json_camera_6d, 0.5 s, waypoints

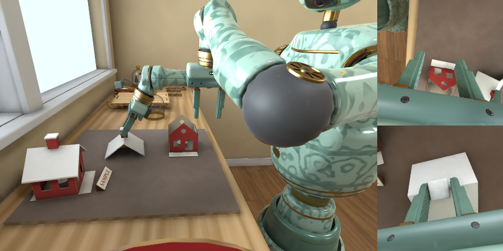R -221 17 727, -52 83 21, -23 -37 90, 31. L 48 -32 537, -4 89 45, -99 0 -11, 47. Base. Camera 382, 3 -93 -38
{"right": {"position": [-0.221, 0.017, 0.727], "rotation": [-0.822, -0.422, -0.382, -0.229, -0.370, 0.901], "gripper": 0.031}, "left": {"position": [0.048, -0.032, 0.537], "rotation": [0.097, 0.452, -0.887, -0.994, 0.005, -0.107], "gripper": 0.047}, "base": [0.000, 0.000, 0.000]}

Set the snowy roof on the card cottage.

{"right": {"position": [-0.220, -0.010, 0.716], "rotation": [-0.822, -0.423, -0.382, -0.228, -0.369, 0.901], "gripper": 0.022}, "left": {"position": [0.048, -0.032, 0.537], "rotation": [0.097, 0.455, -0.885, -0.994, 0.005, -0.106], "gripper": 0.047}, "base": [0.000, 0.000, 0.000]}
